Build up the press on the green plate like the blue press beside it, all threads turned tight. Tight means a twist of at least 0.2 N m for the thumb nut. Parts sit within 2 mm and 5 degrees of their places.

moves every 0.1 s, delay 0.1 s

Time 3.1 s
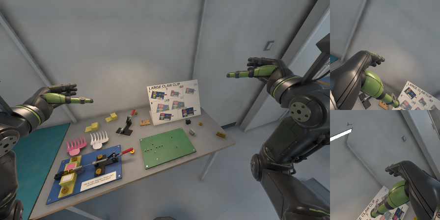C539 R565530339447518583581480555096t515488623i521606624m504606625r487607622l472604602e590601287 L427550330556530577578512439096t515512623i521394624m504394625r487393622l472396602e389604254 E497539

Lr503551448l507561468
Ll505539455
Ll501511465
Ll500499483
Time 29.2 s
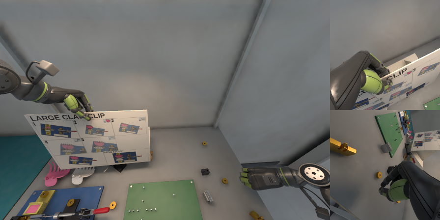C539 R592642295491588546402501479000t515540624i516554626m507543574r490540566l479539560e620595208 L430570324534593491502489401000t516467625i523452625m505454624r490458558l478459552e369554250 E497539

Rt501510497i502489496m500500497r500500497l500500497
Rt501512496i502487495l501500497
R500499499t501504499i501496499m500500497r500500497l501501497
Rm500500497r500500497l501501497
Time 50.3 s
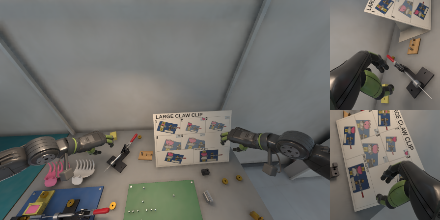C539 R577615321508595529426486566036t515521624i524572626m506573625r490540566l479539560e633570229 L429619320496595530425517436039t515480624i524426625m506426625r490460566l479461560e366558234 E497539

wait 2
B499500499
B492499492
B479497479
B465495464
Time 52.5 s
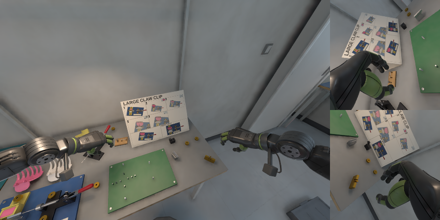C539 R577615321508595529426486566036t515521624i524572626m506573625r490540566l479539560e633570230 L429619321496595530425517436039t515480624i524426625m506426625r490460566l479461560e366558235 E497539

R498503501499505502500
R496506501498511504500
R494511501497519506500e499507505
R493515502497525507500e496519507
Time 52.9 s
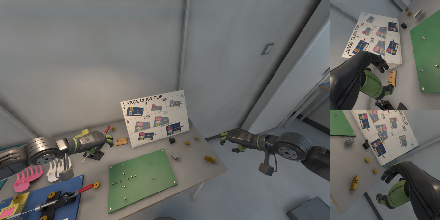C539 R576616321507596527430485570036t515521624i524572626m506573625r490540566l479539560e633570230 L429619320496595530425517436039t515480624i524426625m506426625r490460566l479461560e366558234 E497539

R492518504496529508500e494526512
R491518504495531508500e488539515
R490519504495532507500e479555515
R489521505494534507500e468566519
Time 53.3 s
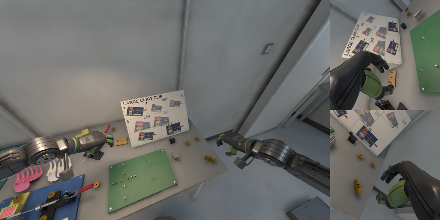C539 R573624322505598518468485594036t515521624i524572626m506573625r490540566l479539560e630581235 L429619320496595530425517436039t515480624i524426625m506426625r490460566l479461560e366558234 E497539

R488524505493537506500
R487524504493538505500e453557528
R488521504493537504500e457541529
R492516503494528502500
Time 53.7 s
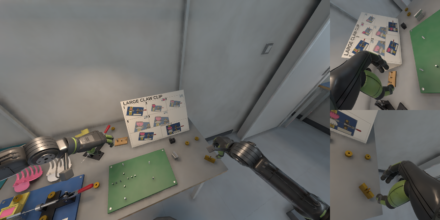C539 R568632324502600508515492599036t515521624i524572626m506573625r490540566l479539560e614608244 L429619320496595530425517436039t515480624i524426625m506426625r490460566l479461560e366558234 E497539

R496510501496517500500
R499505499498508500500
R500502499499503500500
hold
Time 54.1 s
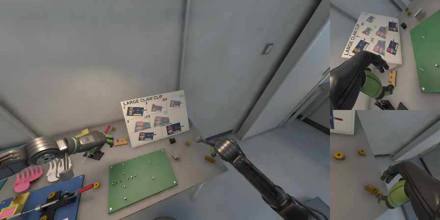C539 R565639325500600500549500587036t515521624i524572626m506573625r490540566l479539560e604616251 L429619320496595530425517436039t515480624i524426625m506426625r490460566l479461560e367558234 E497539

hold
hold
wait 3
R502499498
hold
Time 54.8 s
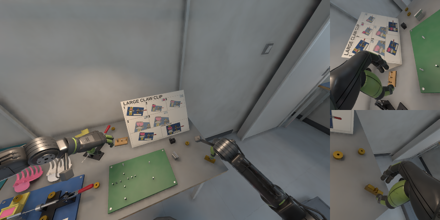C539 R565639325500600500550500587036t515521624i524572626m506573625r490540566l479539560e603616252 L429619320496595530425517436039t515480624i524426625m506426625r490460566l479461560e367558234 E497539

hold
hold
R500506500500501500500t500505500i500494500m500495500
R500514502
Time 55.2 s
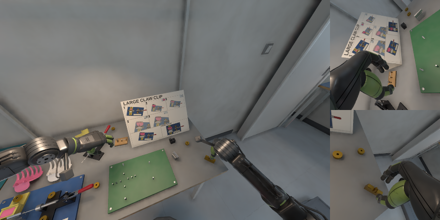C539 R565639325500600500550500587036t515521624i524572626m506573625r490540566l479539560e604616251 L429619320496595530425517436039t515480624i524426625m506426625r490460566l479461560e367558234 E497539

R500523502t500505500m500495500
R501527501i500498499m500498499
R500524499t500507499i500496499m500497499r500500498l500501498
R500517499t500501500i500499500m500499500r500500499l501500500
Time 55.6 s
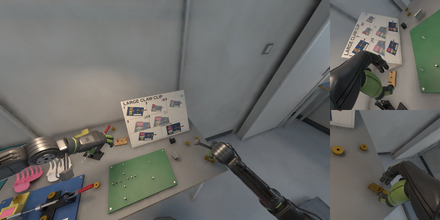C539 R565647326500600499551500586026t515526624i524567626m506567625r490540566l479539560e602618248 L429619320496595530425517436039t515480624i524426625m506426625r490460566l479461560e367558234 E497539

R501509499t500505499i500498500m500497500r500500499l500500499
Rt500497501i500502501m500501501r500500501l500500501
Ri500502500
hold
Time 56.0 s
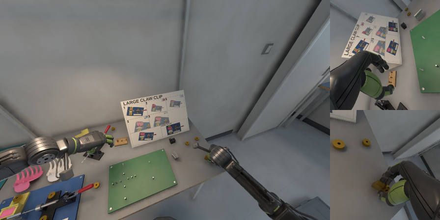C539 R565653326500600500550500586021t515529624i524565625m506565625r490540566l479539559e602619247 L429619320496595530425517436039t515480624i524426625m506426625r490460566l479461560e367558234 E497539

Rt500505500i500494500m500495500
Rt500507500i500495500
Ri500495500m500494500
Rt500506500i500494500m500495500
Rt500500499m500495500
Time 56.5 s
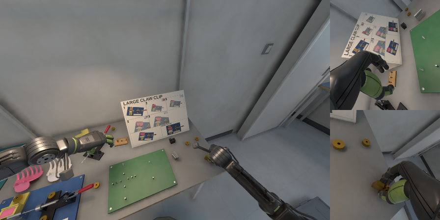C539 R565653326500600500550500586014t515533625i524561625m506561626r490540566l478539560e602619247 L429619320496595530425517436039t515480624i524426625m506426625r490460566l479461560e367558234 E497539

Ri500494500m500494500
Rt500505499i500498499m500499499
Rt500511498i499498499m500499499r500500499l500500499
Rt501516496i499497498m500498498r500500497l501500497
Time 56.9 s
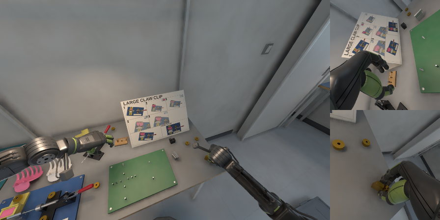C539 R565653326500600500551500586010t515531625i524556626m506556626r490540566l478539560e602619247 L429619320496595530425517436039t515480624i524426625m506426625r490460566l479461560e367558234 E497539

Rt501515495i499495498m500495497
R500498500i499494498r500500497
R500490500t501512496i498493498r500500497l501500498
R500478499l500500498
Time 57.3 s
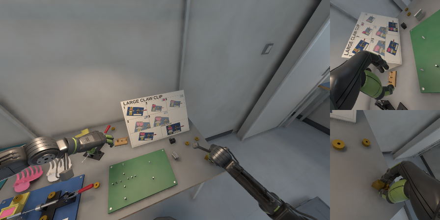C539 R565653326500600500551500586008t515536624i524558626m506558625r490540563l479539557e602619247 L429619320496595530425517436039t515480624i524426625m506426625r490460566l479461560e367558234 E497539

R497460498r500500497l500500498e503493516
R490447497500498500500r500500497l500500498
R472451493500494500500
R455464489500490501500r499501497l500501498
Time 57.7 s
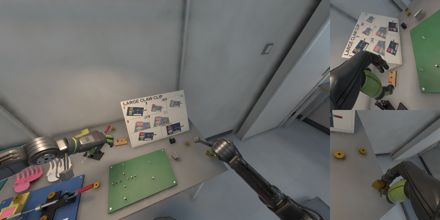C539 R564641326500600500550500586008t515536624i523558626m506558625r491540560l479539555e602617253 L429619320496595530425517436039t515480624i524426625m506426625r490460566l479461560e366558234 E497539

R451478488500489500500
R454488489500490500500e483497528
R455492489500490500500r500501499l500501499e502474542
R453492488500489501500e506457555
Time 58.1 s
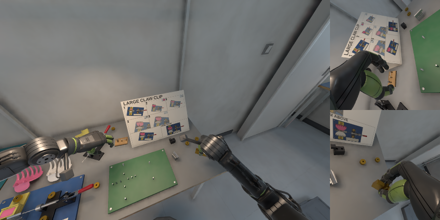C539 R546628322500600500538500592008t515535624i523558626m506558625r490541557l479540552e593618265 L429619320496595530425517436039t515480624i524426625m506426625r490460566l479461560e367558234 E497539

R450493487499489501500e493456556
R445494485499488501500r500501499l500501499e475464550
R440494484500487500500e461473544
R438496484500486500500e453476538
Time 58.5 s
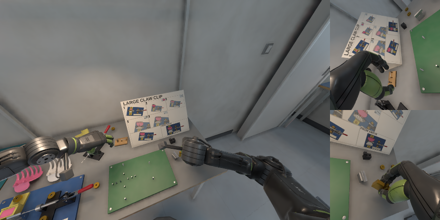C539 R521625316500600500520500598008t515536624i523558626m506558625r490542556l478541551e589601288 L429619320495595530425517436039t515480624i524426625m506426625r490460566l479461560e366558234 E497539

R438498484499486501500e451472534
R439501484499486501500e449465530
R439503484500486501500e446467523
R439505485500487501500e446482511
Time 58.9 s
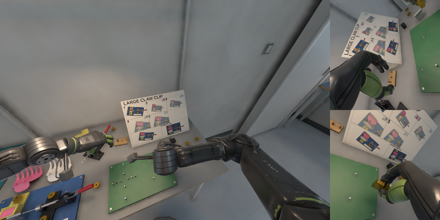C539 R494625309501600500499500600008t515536624i523558626m506558625r490542556l478542551e568589303 L429619320496595530425517436039t515480624i524426625m506426625r490460566l479461560e367558234 E497539

R438506484499487501500e447496501
R438506484499486501500e448506493
R440508484500486501500
R450519487500488501500e462516485
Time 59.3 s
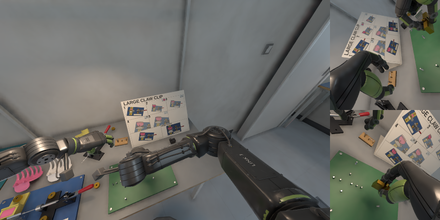C539 R467629303502600500479501598008t515536624i523558626m506558625r490542556l478542551e544585305 L429619320496595530425517436039t515480624i524426625m506426625r490460566l479461560e367558234 E497539

R463533490500491501500e475531478
R480534494e489537477
R494525497e499530481
R501515499e503521487
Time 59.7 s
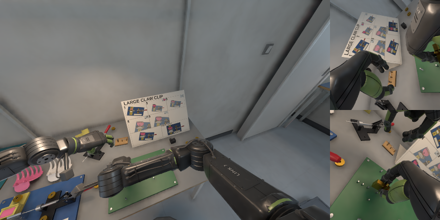C539 R451640299502600500467501594008t515536624i523558626m506558625r490542556l478542551e533595297 L430619320496595530425517436039t515480624i524426625m506426625r490460566l479461560e368558234 E497539

R502507500e502513492
Re501507496
hold
hold
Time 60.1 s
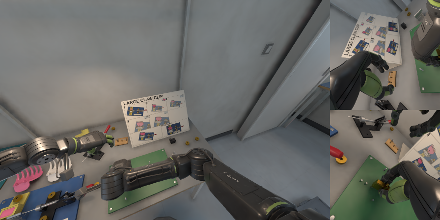C539 R450645299501600500466501594008t515536624i523558626m506558625r490542556l478542551e533601293 L430619320496595530425517436039t515480624i524426625m506426625r490460566l479461560e367558234 E497539

hold
R501501498503500502500
R501503497504500504500e503510493
R501503497503500503500
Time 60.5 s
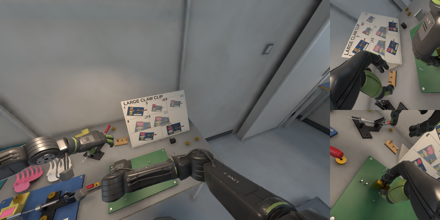C539 R450645299500600502467498594008t515536624i523558626m506558625r490542556l478542551e534602293 L430619320496595530425517436039t515480624i524426625m506426625r490460566l479461560e367558234 E497539

R501502498e501509493
R500502499
R501502499t502511497i499492497r500501500
R501503499
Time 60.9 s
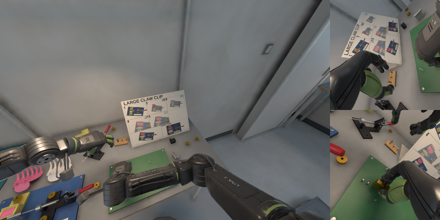C539 R450647298497600504467495594008t515535624i523558626m506558625r490542556l478542551e535606290 L430619320496595530425517436039t515480624i524426625m506426625r490460566l479461560e367558234 E497539

R501506499
R501506499
R501505499e500508493
R501504499e501510491
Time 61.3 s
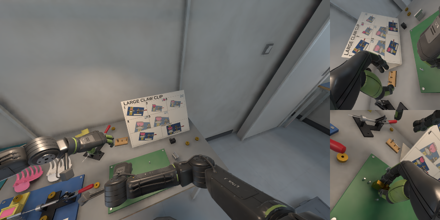C539 R450650298497600504467495594008t515535625i524557626m506558625r490543556l478542551e535607289 L430619320496595530425517436039t515480624i524426625m506426625r490460566l479461560e367558234 E497539

R501503499e500508492
hold
hold
R501500499t501509497i499495498m500496498 Lt500503500i500498500m500497500
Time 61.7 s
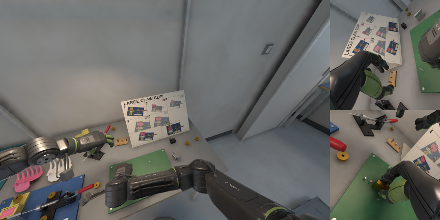C539 R450651299497600504467495594008t515535625i524557626m506558625r490543556l478542551e536610287 L429619320496595530425517436039t515480624i524426625m506426625r490460566l479461560e367558234 E497539

Rt500503499i500498499m500499499
Rt500499500i500501500m500501500 Li500498500
Rt500497500i500503500m500503500
Rt500495500i500505500m500505500
Rt500493500i500508500m500508500r500498504l501498503
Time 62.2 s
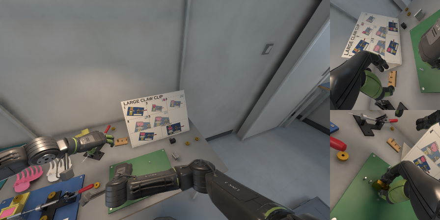C539 R450651299497600504467495594011t515533625i524559626m506560625r490543556l478542551e536610287 L430619320496595530425517436045t515483624i524424625m506423625r490460566l479461560e367558234 E497539

Rt500495500i500506500m500505500r500499503l500499503
Rt500498500i500503500r500498507l501498506
R501497499r500500504l500499503
R501490499r500500504
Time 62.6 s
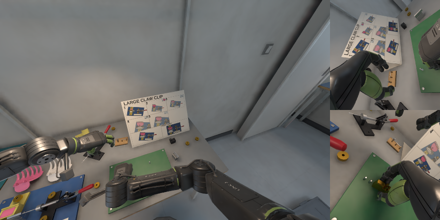C539 R450651298497600504467495594023t515528625i524566625m506566625r490542560l478540554e536610287 L430619320496595530425517436045t515483624i524424625m506423625r490460566l479461560e367558234 E497539

R502479500r500500502l500500502
R506463502501500501500r500500502
R513451504501499501500e505478521
R529454510503497501500r500499501l500500502e522476526
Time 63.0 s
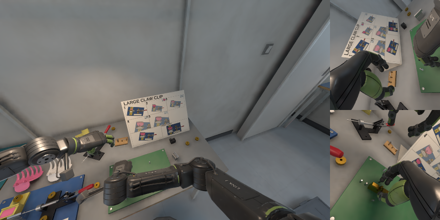C539 R450645299497600504467495594024t515528625i524566625m506566625r490541564l478540557e536608289 L430619320496595530425517436045t515483624i524424625m506423625r490460566l479461560e367558234 E497539

R544462516505495501500r500499501e540483522 L503499500500499500500
R553469519506495501500l501500501 L510501503500496499500
R555473520506495501500r500500501 L519504506501493497500
R550477518505495501500 L529507511501489494500
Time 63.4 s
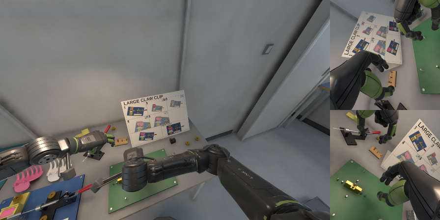C539 R467625305494599511461488591024t515528625i524566625m506566625r490540565l478540559e552600298 L431620321496595530427517434045t515483624i524424625m506423625r490460566l479461560e368558236 E497539

R543480515504495501500e549485503 L537508515501486492500e509521534
R542480515505495501500e550482499 L543509518502483491500e514532540
R547477517506495501500l500499500e558479493 L549512521502479489500
R553476518506495500500 L556512524502477488500
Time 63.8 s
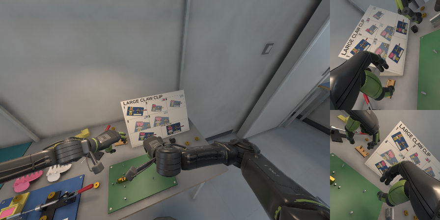C539 R487616313492598518455480587024t515528625i524566625m506566625r490540566l479540559e575594299 L446624327500595530443525421045t515483624i524424625m506423625r490460566l479461560e371566250 E497539

R558477517505495500500 L559513525501476488500
R559481514505494499500 L558513524500476489500
R561485511504494498500 L558513524499476489500e562541547
R561490507503494497500 L558513524499477490500e569535541
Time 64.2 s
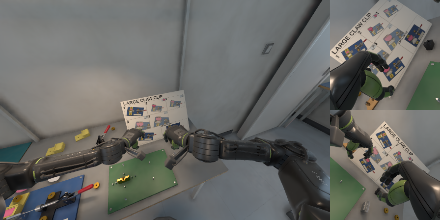C539 R510607320490596525448473581024t515528625i524566625m506566625r490540566l479539559e603584288 L470630337506595531479532408045t515483624i524424625m506423625r490460566l479461560e389587272 E497539

R562496504503494495500 L559514524499477491500e576531534
R562501500502494494500 L557514524498476492500e580525526
R562504497501494493500 L555514523497477492500e580514521
R562506496500494492500 L548512520498480493500e572505515
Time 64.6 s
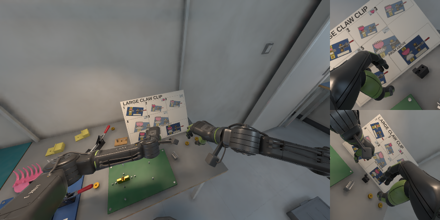C539 R536605322494596529438474574024t515528625i524566625m506566625r490540566l479539559e626570264 L495636348509595531517529406045t515483624i524424625m506423625r490460566l479461560e420600287 E497539

R560506496500494492500 L533507514499486496500
R559506496500494492500 L518504509499492498500
R557507495500494492500 L507502504500496499500
R547510496500495494500 L502500501
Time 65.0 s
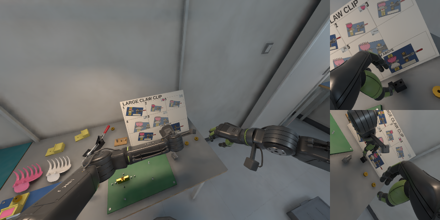C539 R563608321503596528430482569024t515528625i524566625m506566625r490540566l479539559e633556239 L510641355509595530539524411045t515483624i524424625m506423625r490460566l479461560e442602291 E497539

R527515498500497496500 L500499500
R509516499
R501509499
hold
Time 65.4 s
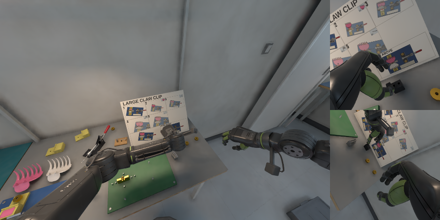C539 R577613321507596529426486565024t515528625i524566625m506566625r490540566l479539559e633552232 L511641356509595530540524412045t515483624i524424625m506423625r490460566l479461560e444602291 E497539

hold
hold
hold
R498498499
R497498500
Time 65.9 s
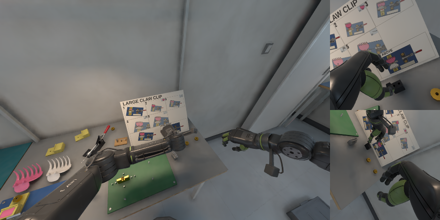C539 R577615320507596529425486565024t515528625i524566625m506566625r490540566l479539559e633552232 L511641356509595530540525412045t515483624i524424625m506423625r490460566l479461560e444602291 E497539

hold
hold
L499498498
hold
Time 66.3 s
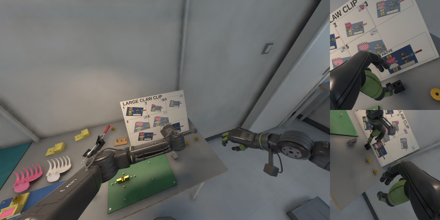C539 R577615321507596529425486565024t515528625i524566625m506566625r490540566l479539559e633552232 L511641356509595530540524412045t515483624i524424625m506423625r490460566l479461560e444602291 E497539

L499501499t500495500i500504500m500505500
L502506499500500499500
L505512499i500504500
L505520499t500499500i500500501m500501500
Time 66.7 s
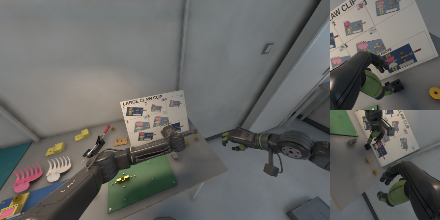C539 R577615321507596529425486565024t515528625i524566625m506566625r490540566l479539559e633552232 L512642355509595530540524412038t515480624i524426625m506427625r490460566l479461560e444602291 E497539

L503524499t500495500i500502500m500502500r500500498l500500498
L501521499t500501500i500501500m500500501r500500499l501500500
L500514499t500497500i500503500m500503500l500500499e504502498
L499507499t500501500i500501500m500501500r500500501l500500501
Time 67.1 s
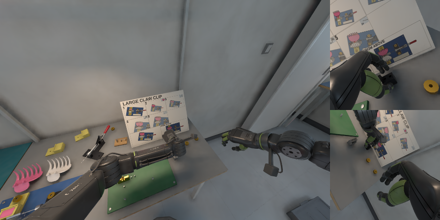C539 R577615321507596528425486565024t515528625i524566625m506566625r490540566l479539559e633552232 L513652356509595530541524412034t515477624i524429625m506428626r490460565l479461559e447605288 E497539

L499501499t500495500i500503500m500502499r500500499l500500499
Lt499500500i500500499m500499500r500500501l500500501
Lt500501500i500499500m500499500
Lt500497500i500504500m500504500
Li500504500
